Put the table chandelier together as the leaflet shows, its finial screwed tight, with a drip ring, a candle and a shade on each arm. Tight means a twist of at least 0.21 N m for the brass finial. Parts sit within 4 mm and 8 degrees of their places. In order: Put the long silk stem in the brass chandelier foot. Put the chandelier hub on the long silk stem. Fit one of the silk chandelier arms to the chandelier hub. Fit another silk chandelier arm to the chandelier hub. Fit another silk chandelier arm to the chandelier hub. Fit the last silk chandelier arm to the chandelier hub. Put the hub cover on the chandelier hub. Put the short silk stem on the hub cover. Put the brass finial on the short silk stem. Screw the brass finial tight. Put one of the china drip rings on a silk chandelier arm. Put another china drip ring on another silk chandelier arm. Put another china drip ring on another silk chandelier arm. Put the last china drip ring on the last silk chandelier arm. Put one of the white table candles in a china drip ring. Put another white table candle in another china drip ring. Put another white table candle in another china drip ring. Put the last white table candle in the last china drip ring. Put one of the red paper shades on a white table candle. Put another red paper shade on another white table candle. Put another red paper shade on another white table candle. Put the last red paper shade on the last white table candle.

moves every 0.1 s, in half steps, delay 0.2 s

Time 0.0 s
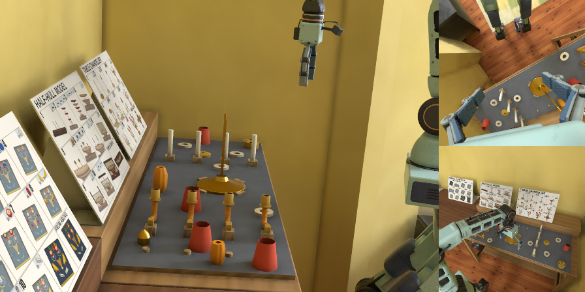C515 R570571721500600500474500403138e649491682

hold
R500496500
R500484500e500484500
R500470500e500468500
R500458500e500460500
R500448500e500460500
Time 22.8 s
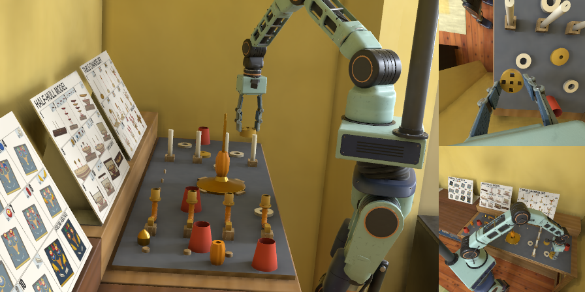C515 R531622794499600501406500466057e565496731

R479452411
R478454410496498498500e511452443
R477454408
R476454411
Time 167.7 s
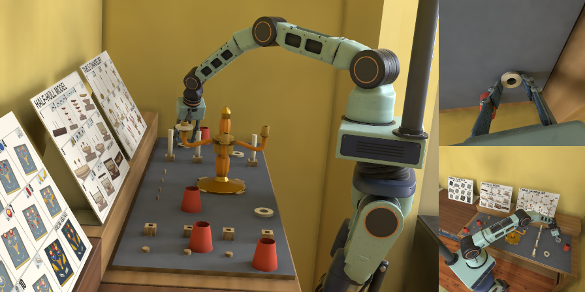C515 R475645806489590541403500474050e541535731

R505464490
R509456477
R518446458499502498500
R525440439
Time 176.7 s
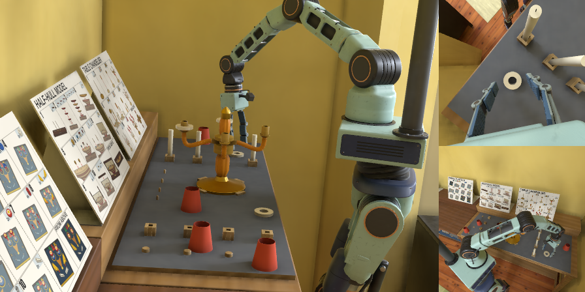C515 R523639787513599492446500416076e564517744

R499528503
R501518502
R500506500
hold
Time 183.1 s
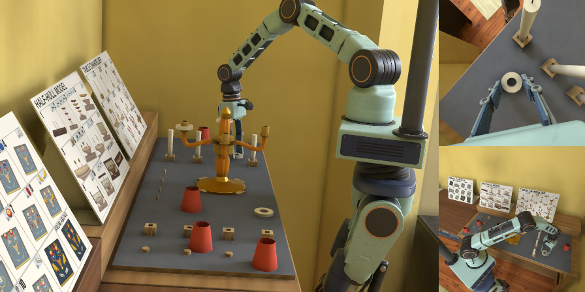C515 R522645783513599493450500414051e562518744

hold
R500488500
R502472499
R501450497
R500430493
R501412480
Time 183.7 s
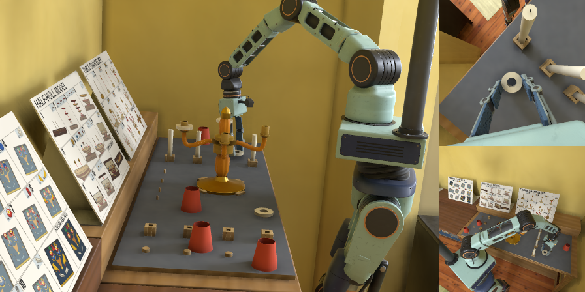C515 R522640783513599493450500414051e563514742

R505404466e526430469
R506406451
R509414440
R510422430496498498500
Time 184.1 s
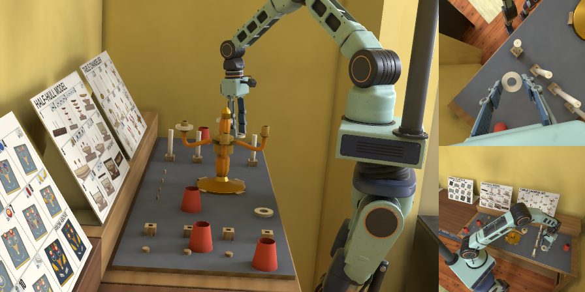C515 R523619776513599493450500413048e568498735

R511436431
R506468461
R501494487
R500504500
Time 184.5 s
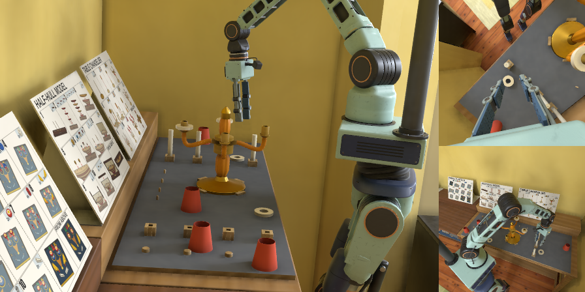C515 R525606763513599493451500413043e573486725

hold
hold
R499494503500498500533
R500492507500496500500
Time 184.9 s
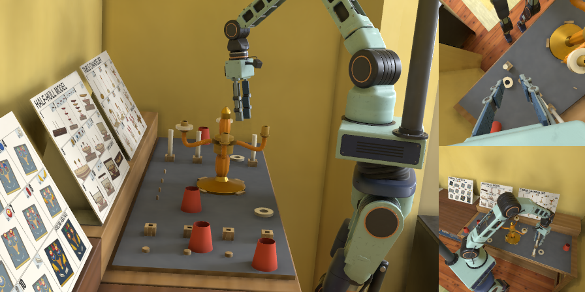C515 R525607763514599492451500413043e573486726

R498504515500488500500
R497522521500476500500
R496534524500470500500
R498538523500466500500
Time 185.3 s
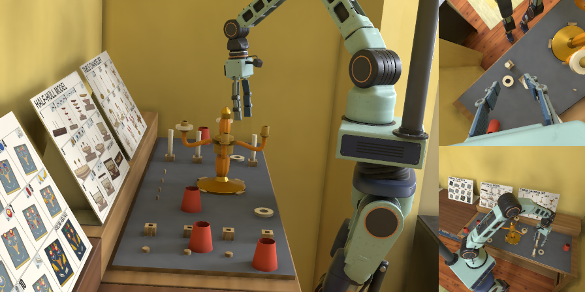C515 R525608766514599493460500409076e572488727

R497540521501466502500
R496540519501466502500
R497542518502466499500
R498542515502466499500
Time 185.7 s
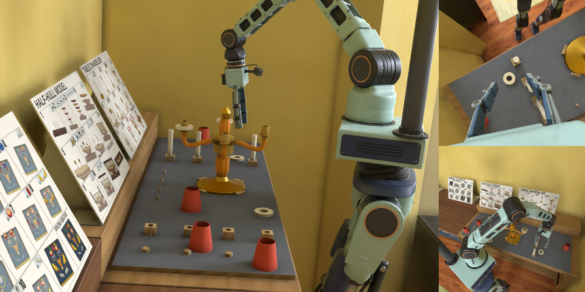C515 R524617770515599497485499401076e570494732

R497546514501466502500
R498550511501470502500
R500558507501484502500
R499562503
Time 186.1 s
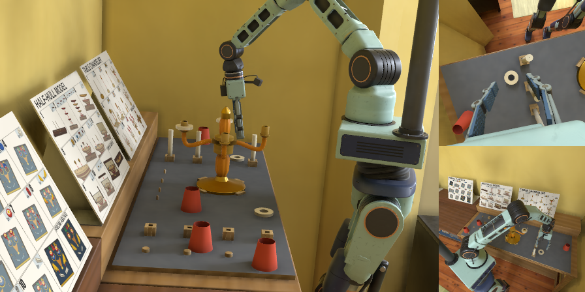C515 R523628774516599502511500401076e567500736

R500550500500500500500
R500532500
R500514500
hold
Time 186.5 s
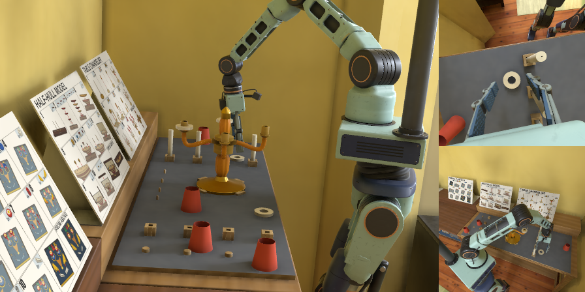C515 R523637774516599501512500401076e564506739

hold
R500500500
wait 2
R500506500
R500514500
R499526503
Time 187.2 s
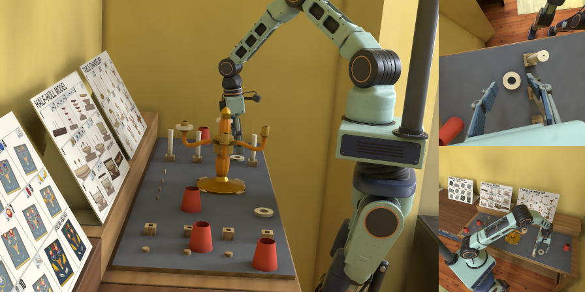C515 R523638774515599502511500401076e564507739

R498532504
R499528503
R498518501502498499500
hold
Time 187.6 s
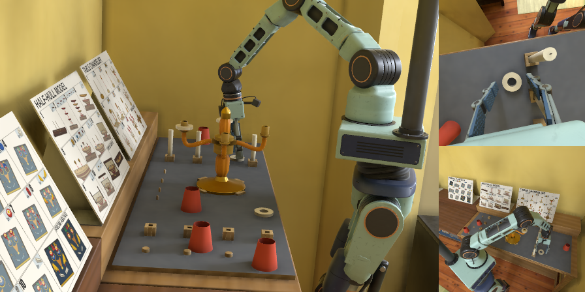C515 R523644774516599501511500401076e562511740

R500502500
hold
R500500500500500500467
hold
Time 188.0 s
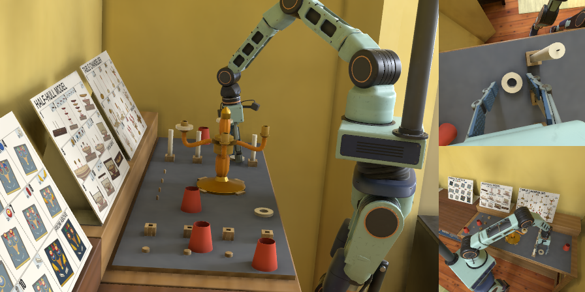C515 R523646774516599502512500401076e562512740

hold
hold
hold
hold
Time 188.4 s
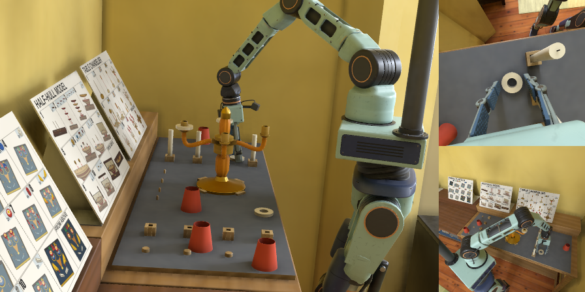C515 R523646774516599502512500401052e561512740

hold
hold
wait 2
R501488502
R501472502
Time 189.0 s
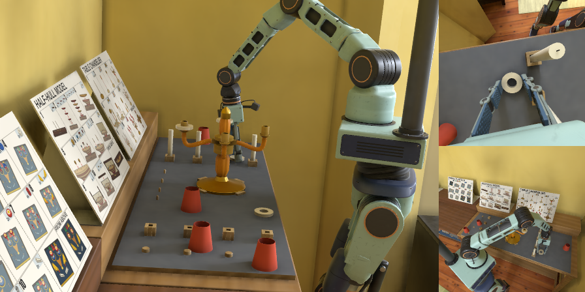C515 R523646774516599502512500401051e561512740

R500448500
R501428497e527454487
R502410492498502501500
R502400485
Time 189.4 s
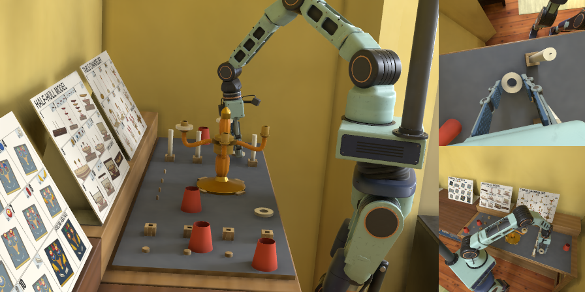C515 R523637775516599503512501401051e565505738

R502398470499504498500
R503404453
R503412438499504498500
R509422428
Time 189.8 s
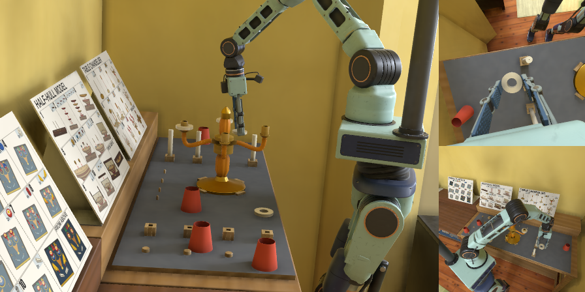C515 R524616770515599502510501401051e572490729

R508434419499504498500
R508444409497506499500
R508454402
R509460399499504498500
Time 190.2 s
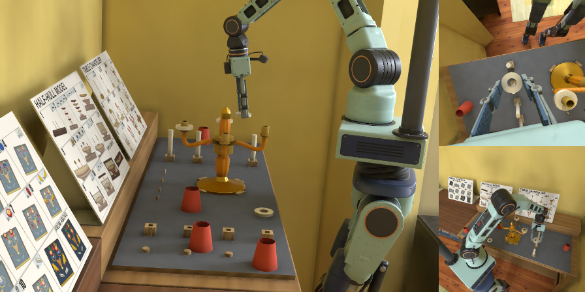C515 R526599753515599502508501400051e578477716

R508470398499504498500
R509478395497504499500
R509484392497504499500
R509492392497504499500
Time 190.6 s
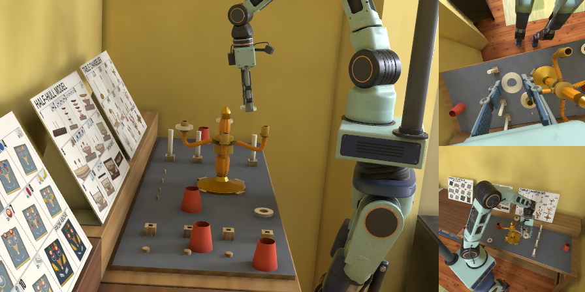C515 R528591731515599502505501400051e583469702

R507502400497504499500
R506510413
R504514440
R503516467499500498500
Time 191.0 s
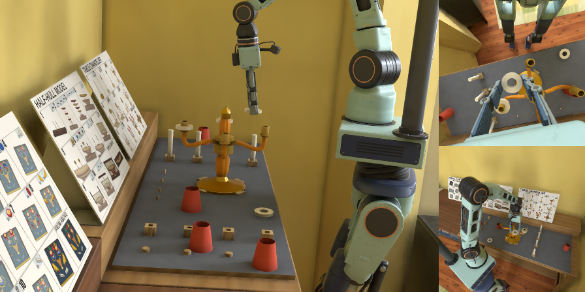C515 R531590709516599501502500400051e586465692

R500512488
hold
hold
hold
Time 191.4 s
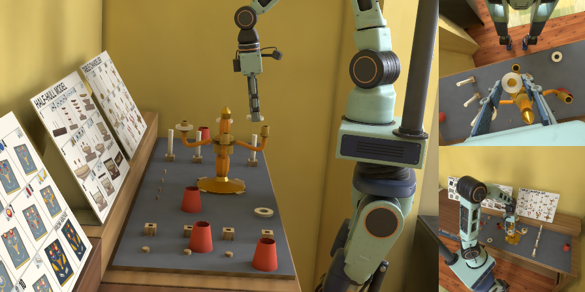C515 R531593702516599500502500400051e585466692

hold
R507500496
R516502492
R528506484
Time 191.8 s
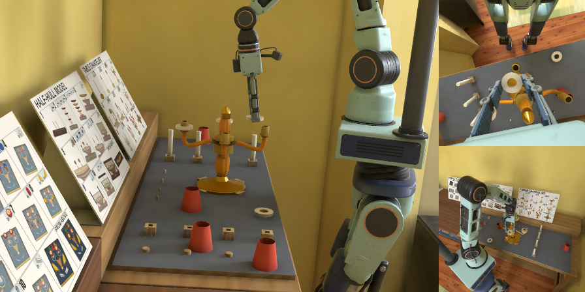C515 R532593702516599500502500400051e585465692

R534508478
R529506482
R519504488
R508504495
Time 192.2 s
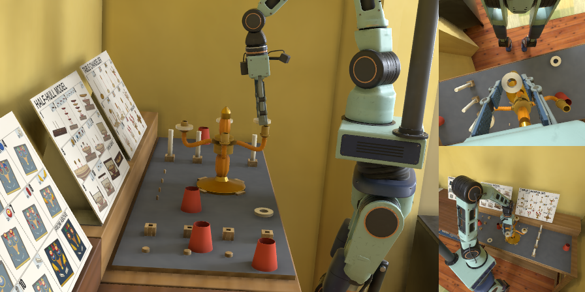C515 R538594698516599500502500400051e589464688

R502508499
R500510500
R500510500
R500510500
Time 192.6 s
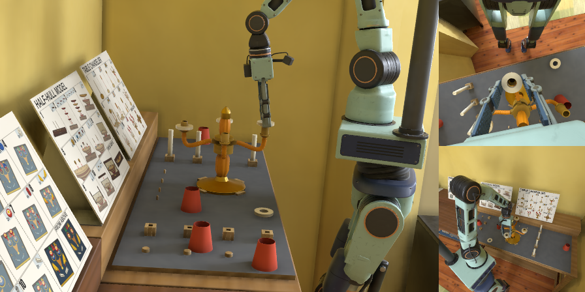C515 R539596698516599500502500400051e589464688

R500508500
R500506500
hold
hold
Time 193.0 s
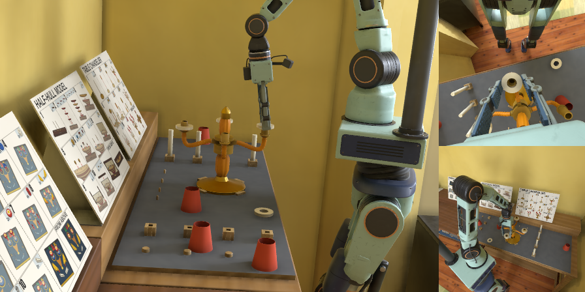C515 R539598698516599500502500400051e587465689

hold
R500504500
R500510500e493504514
R500516500e490506518
R500516500
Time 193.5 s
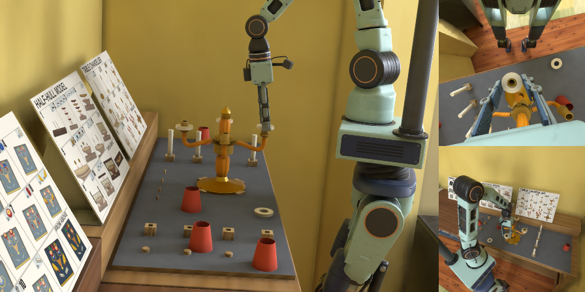C515 R539599698516599500502500400051e587465691

R500516500
R500512500
R500508500
hold
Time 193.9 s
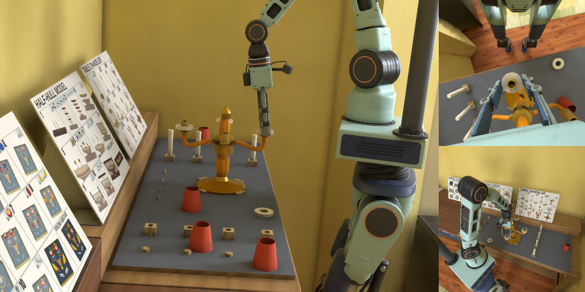C515 R540602698516599500502500400051e585466693

hold
R500504500500500500517
hold
R500502500
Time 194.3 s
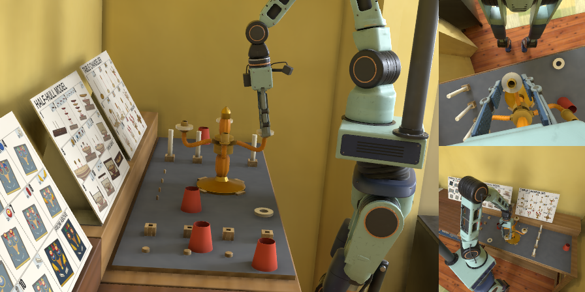C515 R540603698516599500502500400058e584466693

hold
hold
hold
R500488500
R499474498
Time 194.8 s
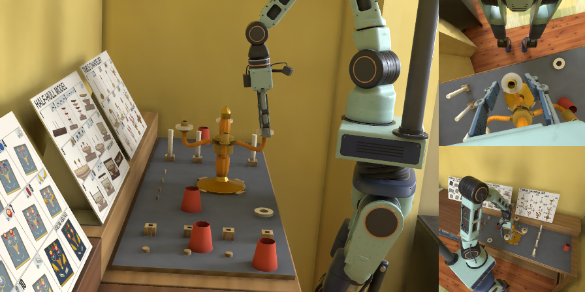C515 R540603698516599500502500400068e584466693

R499458487
R499452472501500497508
R499462443500498496500
R497482417500496496500
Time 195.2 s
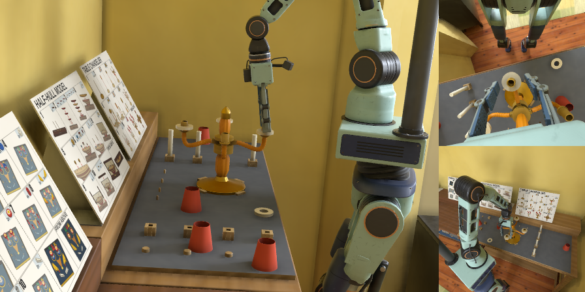C515 R539596696516599500502500400068e590464687

R496504405500496493500
R496522401500496493500
R495536403498496494500
R497542410498496494500
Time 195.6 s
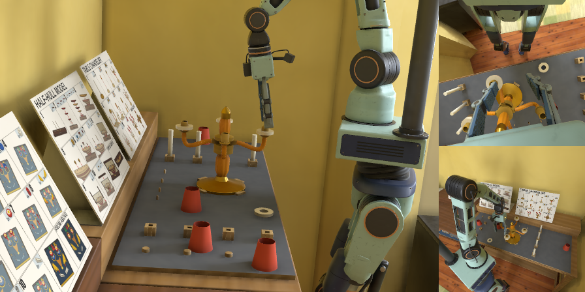C515 R539593678520598502504501400076e586464684

R497552414498496494500
R496560419498496497500
R497570428498498497500
R498578437500498496500
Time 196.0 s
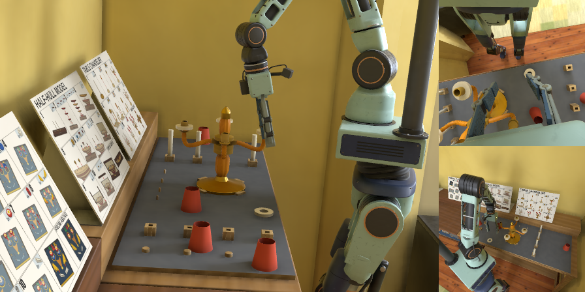C515 R539606656525597503508501400076e569471684

R498588452500496496500
R497590469498496497500
R500588486e433560488
R500578496e449552490
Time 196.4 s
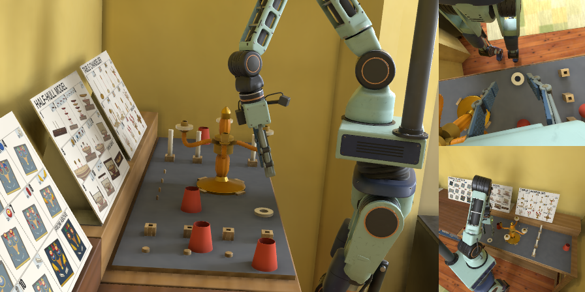C515 R539624645530595504510501401076e549484679

R500554500e467534490
R500534500e481520493
R500516500
hold
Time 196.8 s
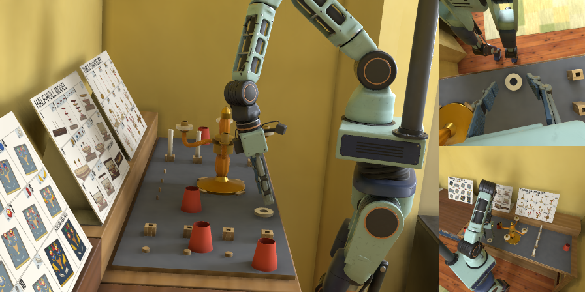C515 R539637644530595503511500401076e540493677

hold
hold
hold
R500514500
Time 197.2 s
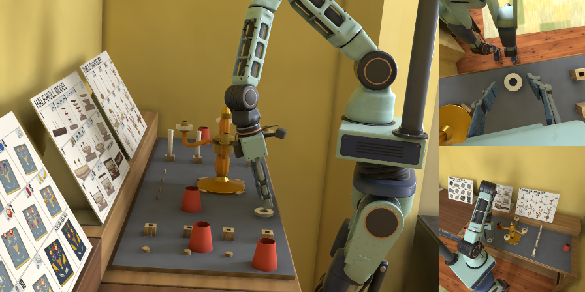C515 R539638644529596503510500401076e540493677

R500526500
R499532498
R500530500
R500518500
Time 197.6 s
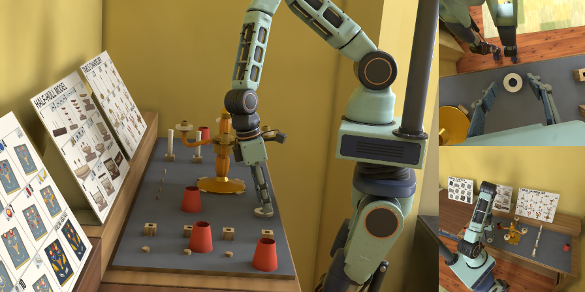C515 R539643644529596503511500401076e537497675

hold
hold
R501500502501502502467
hold
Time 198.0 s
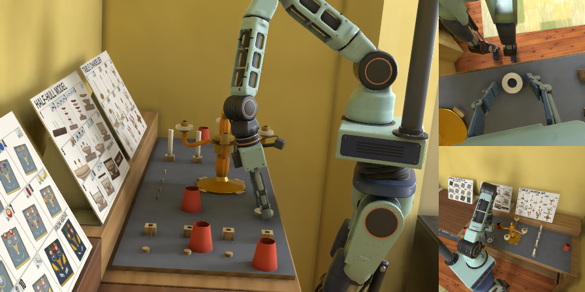C515 R539645644529596503510500401076e536498674

R500500500500500500500
hold
hold
hold
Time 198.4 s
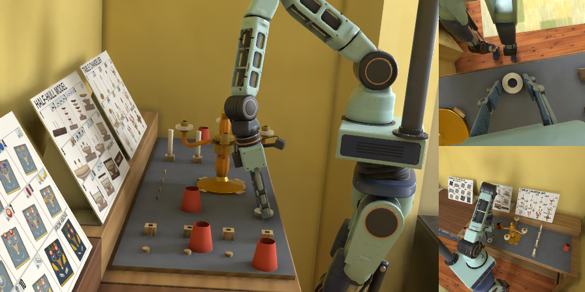C515 R539645644529596503510500400050e536498674

hold
hold
R500500500500500500490
hold
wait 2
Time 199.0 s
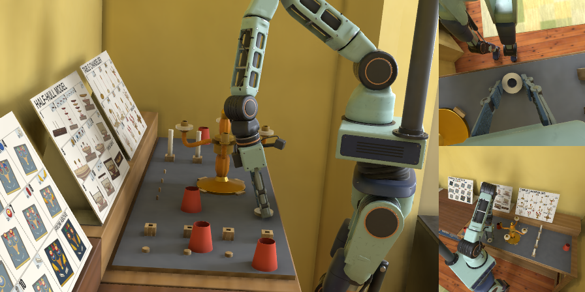C515 R539645644529596503510500400049e536498674

hold
R500490500
R500476500
R498458504
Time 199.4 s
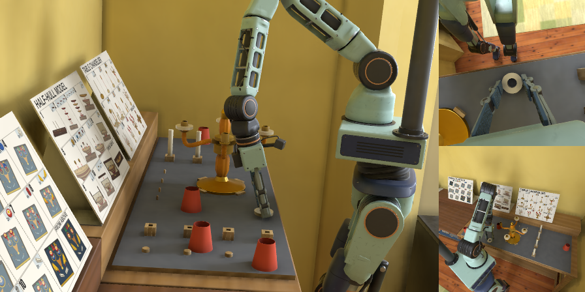C515 R539644644529596503510500400049e537497674

R491444508
R482428516499502498500
R477418524499504498500
R471412528499506498500
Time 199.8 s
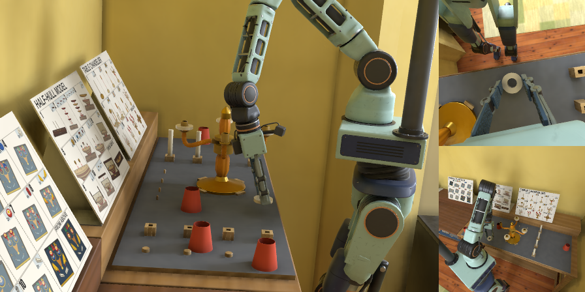C515 R537632646528596503509500400049e544489679

R469412529500506500500
R469412529502506499500e551464527
R467414530501504497500e545470521
R465416534499504498500e543472515
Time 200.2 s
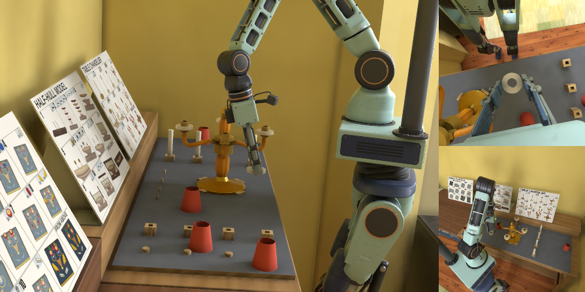C515 R530612652528596501505500400049e556479686

R466420532499506498500
R471432528
R475452523
R480474517
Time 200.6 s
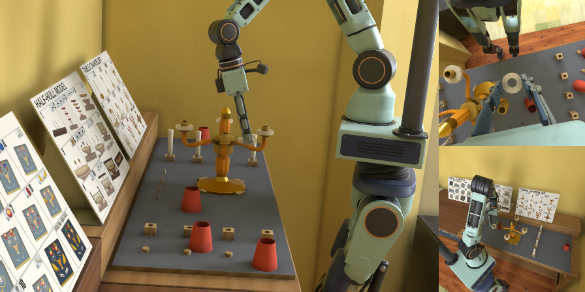C515 R523595659529596500502499400049e565473688

R490494511
R496502505
hold
hold
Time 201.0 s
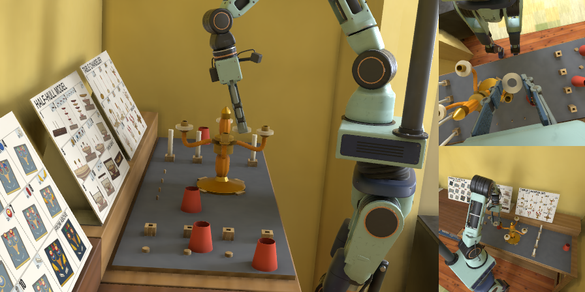C515 R520592661529596500502499400049e565473689

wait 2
R490502506
R478502514501502502500
R464504521
R456504524
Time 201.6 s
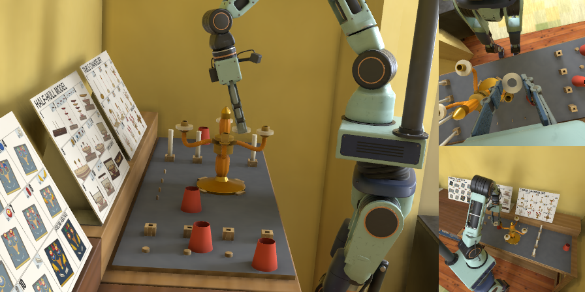C515 R519593662529596500502500400049e564474689

R461504520
R473504517499498503500
R487506509
R497508502
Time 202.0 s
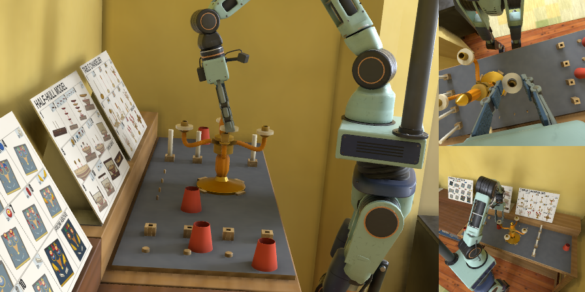C515 R510593667529596500501500400049e559478691

R500510500
R502510499
R502510499
R500508500
